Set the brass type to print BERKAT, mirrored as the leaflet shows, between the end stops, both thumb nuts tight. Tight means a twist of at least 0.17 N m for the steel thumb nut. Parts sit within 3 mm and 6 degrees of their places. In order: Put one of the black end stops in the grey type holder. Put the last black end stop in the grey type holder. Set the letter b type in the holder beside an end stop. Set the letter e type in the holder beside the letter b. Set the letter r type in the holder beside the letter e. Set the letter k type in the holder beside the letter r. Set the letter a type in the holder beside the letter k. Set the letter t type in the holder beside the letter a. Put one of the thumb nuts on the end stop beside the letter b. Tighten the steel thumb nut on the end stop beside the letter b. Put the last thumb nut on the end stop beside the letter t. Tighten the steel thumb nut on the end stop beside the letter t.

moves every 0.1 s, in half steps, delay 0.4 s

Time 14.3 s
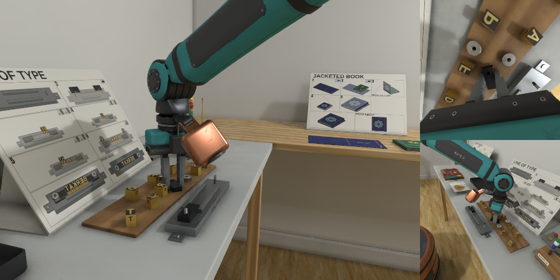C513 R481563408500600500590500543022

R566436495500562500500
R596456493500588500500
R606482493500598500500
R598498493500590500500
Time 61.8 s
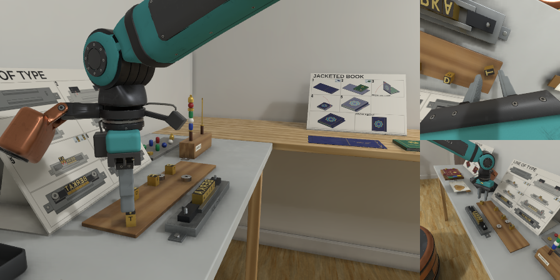C513 R467556366500600500525500403036

hold
R502498498500500500464
hold
hold
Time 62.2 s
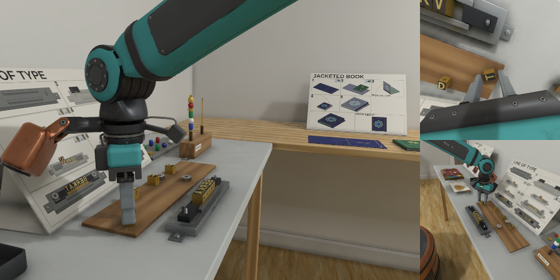C513 R467560366500600500525500403036

R502498500
hold
hold
hold
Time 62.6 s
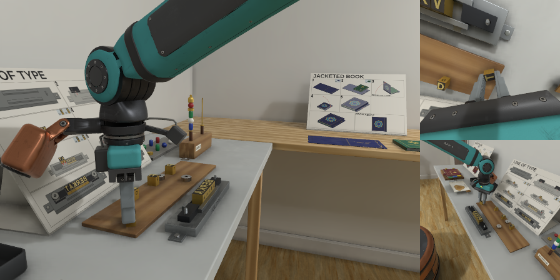C513 R467561366500600500525500403022

hold
R502498500
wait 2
R502486500
R504470500500498500500
R512444503500488502500
R529426511500472502500
R557432523500440500500
R584452534500412500500
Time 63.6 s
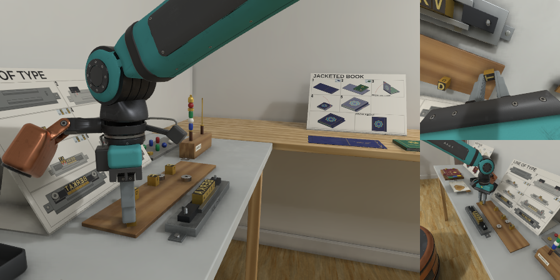C513 R468560366500600500525500403021

R600476543502394498500
R606492545502390498500
R596502541502400498500
R584510534500416498500
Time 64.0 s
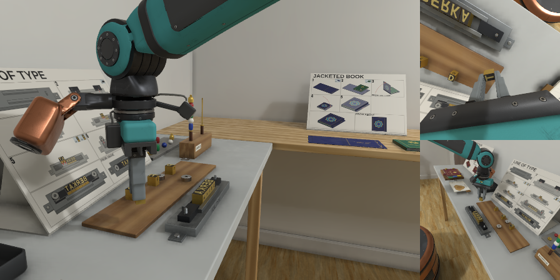C513 R473550368499600500543500410021

R561516525500438498500
R541516516500460498500
R520512507500478498500
R510506504
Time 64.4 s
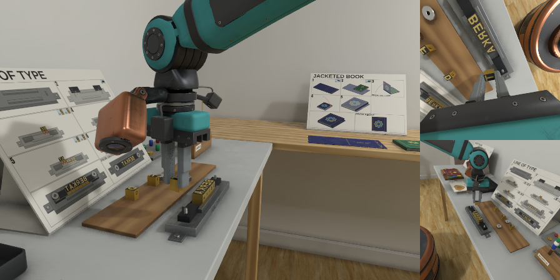C513 R489549375499600500586501448021

hold
hold
hold
hold
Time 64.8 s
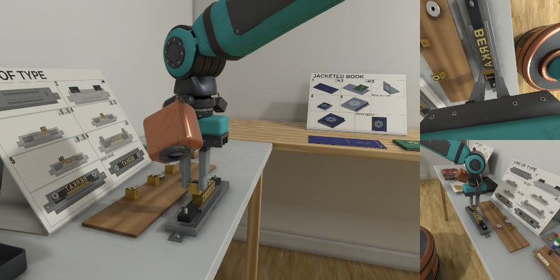C513 R495551378500600500595500469021

R500502496
R500508496
R500512496
R500514498
R500512500
R502512502
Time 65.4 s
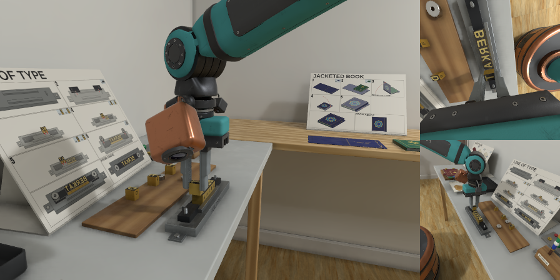C513 R495552378500600500595500470021

R502512502
R502512500
R502514498
R502512498
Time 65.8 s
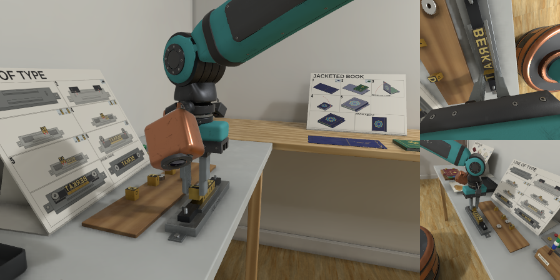C513 R495554378500600500595500470021

R500512498
R500508498
hold
hold
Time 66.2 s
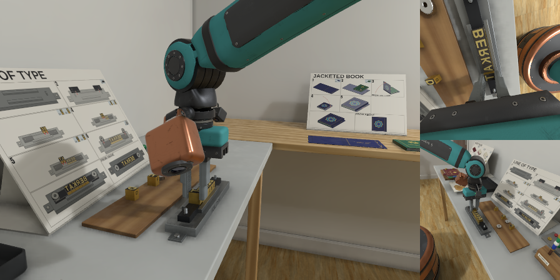C513 R495557378500600500595500470021

hold
R502500498500500500515
hold
hold
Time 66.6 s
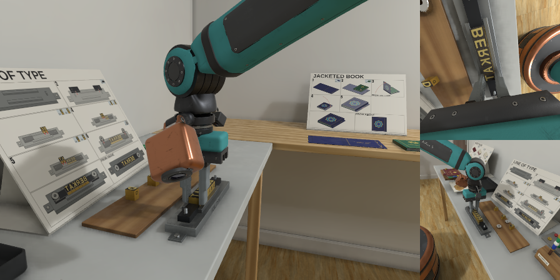C513 R495559378500600500595500470021

hold
hold
hold
R502484500
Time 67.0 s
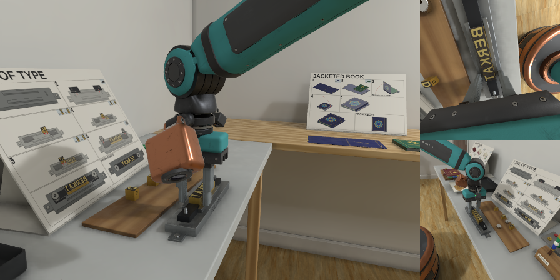C513 R495559378500600500595500470036

R500472504
R495456528500492502500
R489450559500482502500
R483456597500470500500
R476468627500462500500
R475484645502456500500
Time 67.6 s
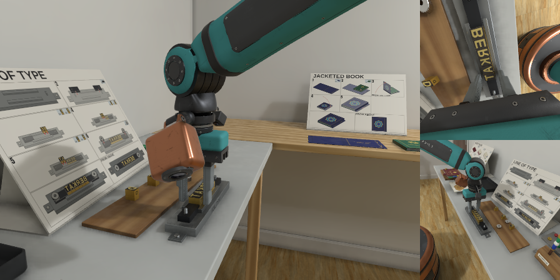C513 R495557378500600500595500470036

R475496649502456500500
R478506633502460500500
R481514613502466500500
R486520577502476500500
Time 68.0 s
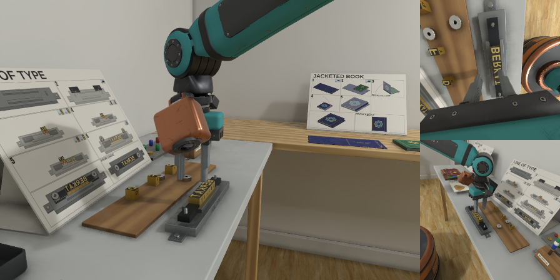C513 R493551390500600500598500483036

R490522549502484500500
hold
R498506508
hold
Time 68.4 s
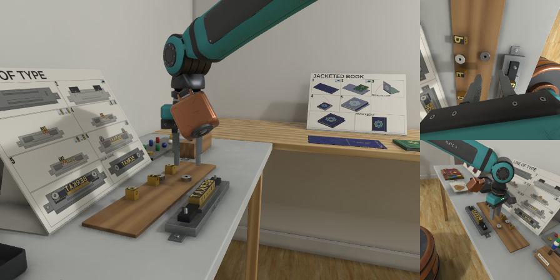C513 R489551413500600499600500506036

hold
R502514500
R502528500
R502542500
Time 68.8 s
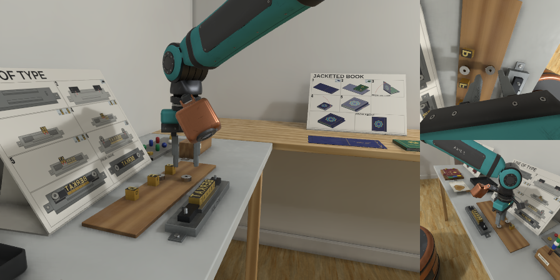C513 R488554419500600500599500513036

R502542498
R502536498
R502526498
hold
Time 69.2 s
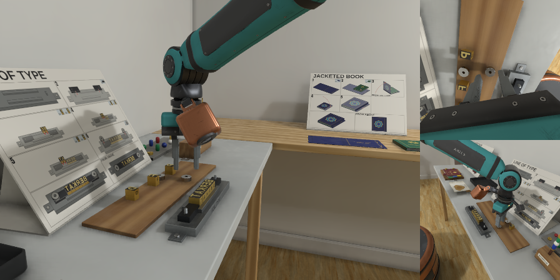C513 R488557419500600500599500513036

hold
hold
R500498498500500500464
hold
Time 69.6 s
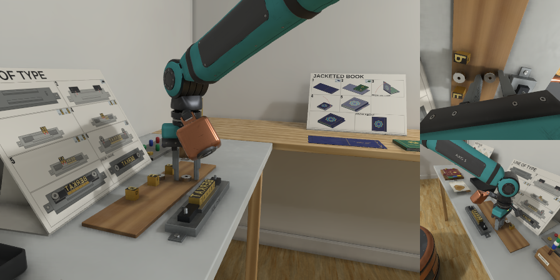C513 R488563419500600500599500513036

hold
hold
hold
hold
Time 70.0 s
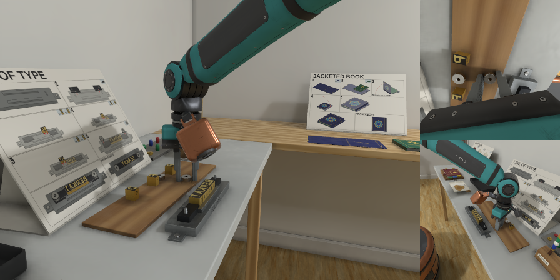C513 R488563419500600500599500513024

R502488498
R502474496
R506450494500498500500
R515432489500494500500
R545436476500482500500
R574454460500470500500
R588478452500466500500
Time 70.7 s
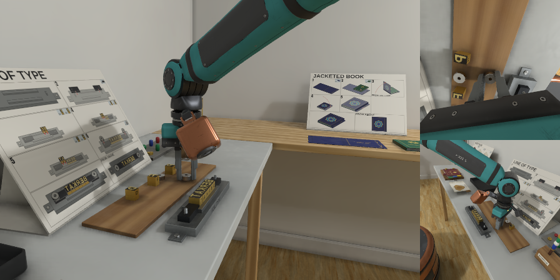C513 R488562419500600500599500513023

R582494452502468500500
R560506465500476498500
R541512476500484498500
hold
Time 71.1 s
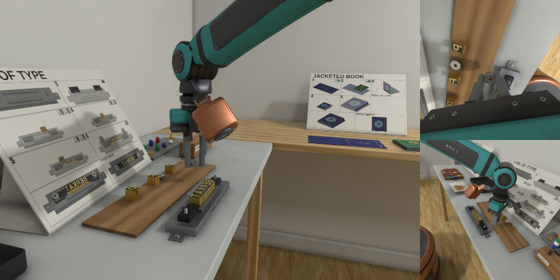C513 R495553416499600500597501523023

hold
hold
hold
hold
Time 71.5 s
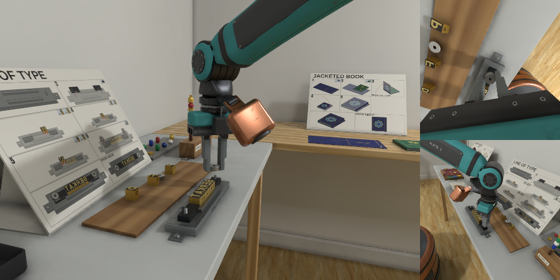C513 R504554410500600500593500536023

hold
hold
R500496496
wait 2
R500502496
R500508498
R500510498
R500510498
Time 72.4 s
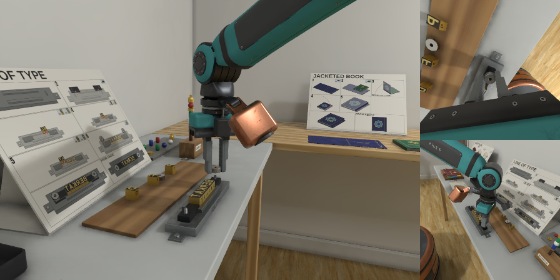C513 R505554410500600500593500536023

R500508498
R502508498
R502506498
R502506496
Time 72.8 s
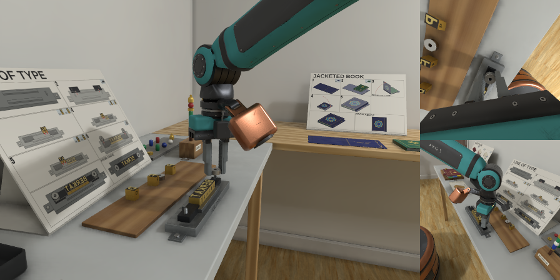C513 R505556410500600500593500536023

R500502496
hold
hold
R500500496500544500500
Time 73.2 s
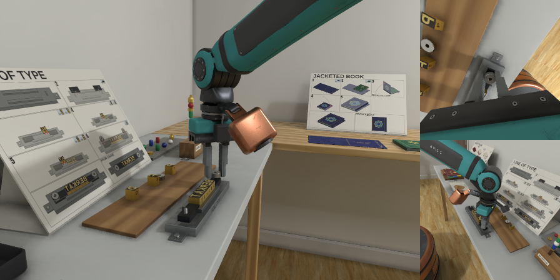C513 R505557410500600500593500536023

R500500496500590500500
R500500496500628500500
R500500496500642500500
R500500496500646502500
R500500496500648502500
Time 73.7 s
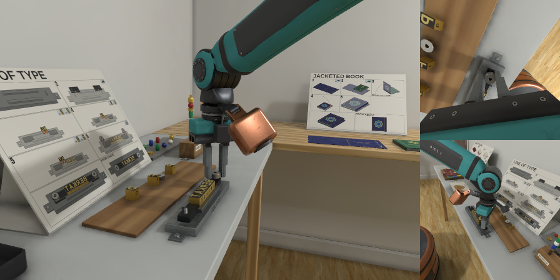C513 R505558410500600500594500533023

R500500496500650502500
R498500496500650502500
R498500496502648502500
R498500496502648502500
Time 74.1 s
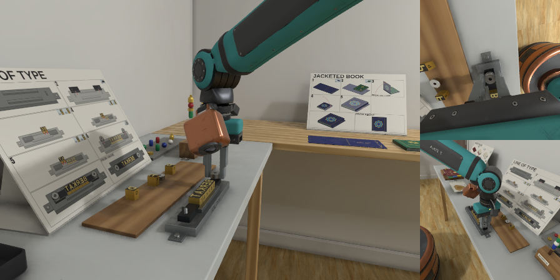C513 R505558410501600500593500462023

R498500496502648502500
R498498496502648502500
R498498498500648502500
R498498498502648502500
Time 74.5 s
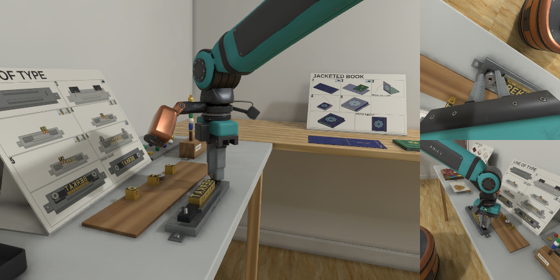C513 R505558410501600500536500407023

R498498498502650502500
R498498498502650500500
R498498498502650500500
R498498498502648500500
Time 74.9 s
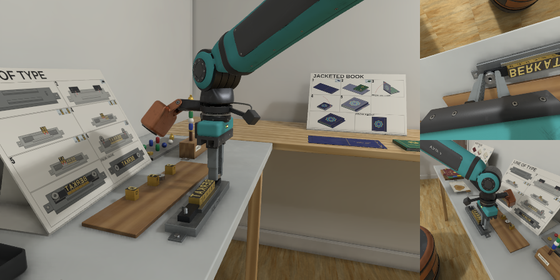C513 R505558410500600500457500410023

R500498498502648500500
R500498498502648500500
R500498498500648500500
R500498498500648500500
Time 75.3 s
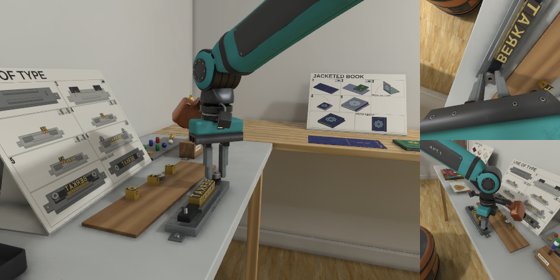C513 R505558409500600500405500470023

R500498498500648500500
R500498496500648500500
R500498496500648500500
R502498496500646500500
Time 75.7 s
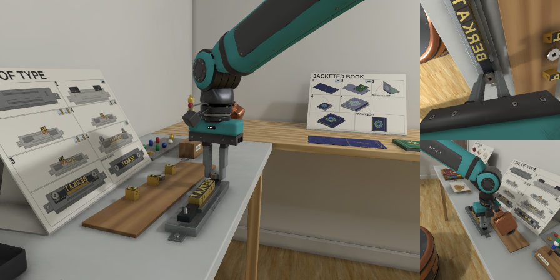C513 R505558410500600500413500549023

R502498496500646500500
R502498496498646500500
R502498496498628500500
R502498496498584500500
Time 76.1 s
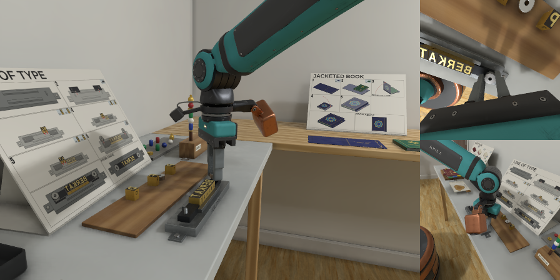C513 R505558410500600501476499597023

R502498496498542500500
hold
hold
hold
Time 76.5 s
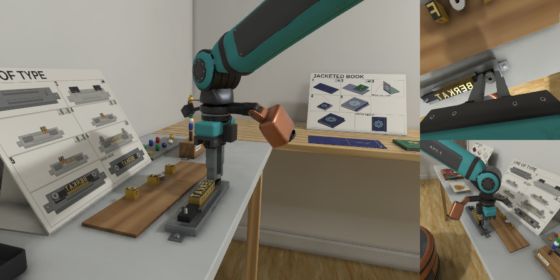C513 R505558410500600501553499585023

R502498494500500500510
R502498494500500500509
R500496496500494500500
R500496498500458500500
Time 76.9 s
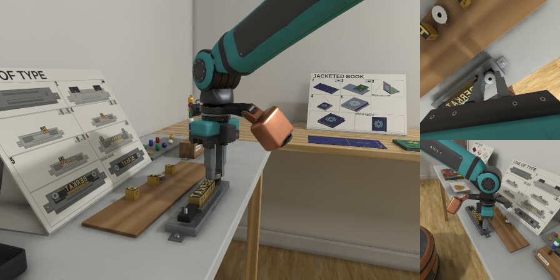C513 R505558410500600500568500574023

R500498500500414500500
R502498498500378500500
R502498498500362500500
R502496498500356500500
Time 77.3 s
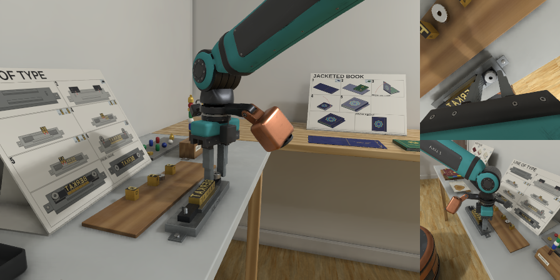C513 R505558409500600500568500574032

R500496498500354500500
R500496498500354500500
R500498498502354500500
R502498498502356500500
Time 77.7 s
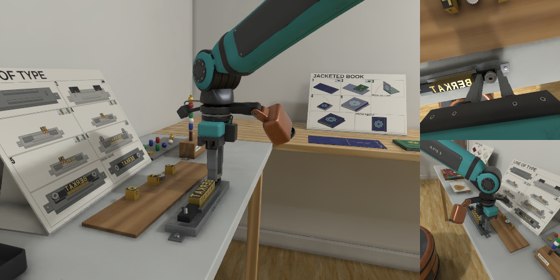C513 R505558409500600500520500598032

R502498498502356502500
R502496498500354502500
R502496498500354502500
R500496498500354500500
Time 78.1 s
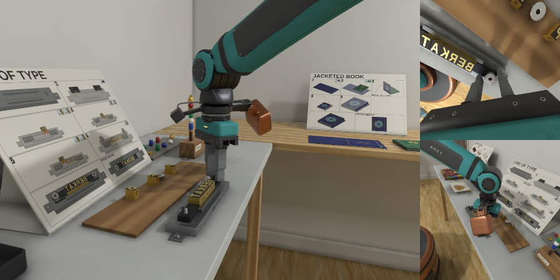C513 R505558409500600500443501582032

R500498498500356500500
R500498498500356500500
R502498498500354502500
R502496498500354502500
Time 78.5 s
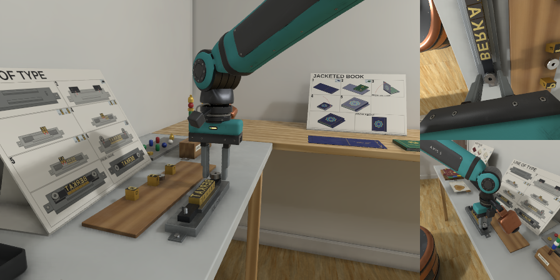C513 R505558409500600500401500516032

R502496498500354502500
R502496498500354500500
R500498498500354500500
R500498498500356500500
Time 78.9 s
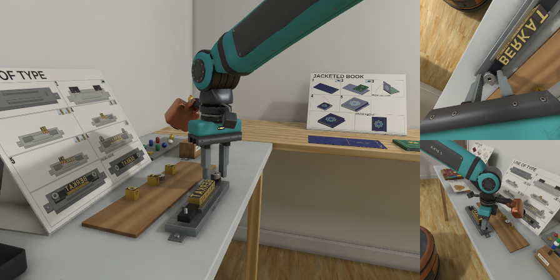C513 R505558409501600500420500440032

R500498498500356500500
R502498498500356500500
R502498498500354500500
R502498498498354498500
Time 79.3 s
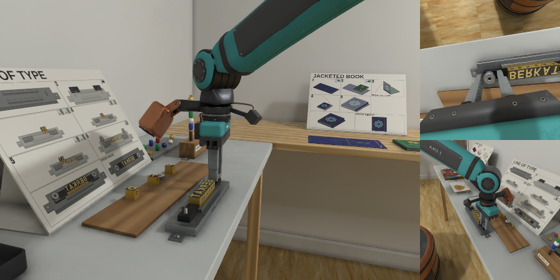C513 R505558409500600501488501401032

R500498498500354498500
R500496498500356498500
R500496498500382500500
R502496498500426500468
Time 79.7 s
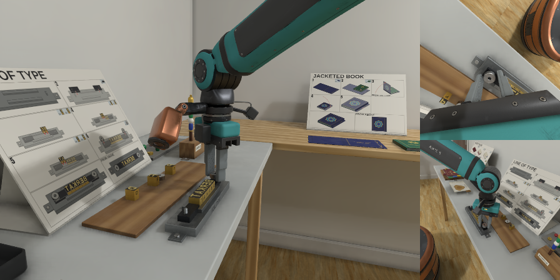C513 R505558409500600501563501422032

hold
hold
R500498498
hold
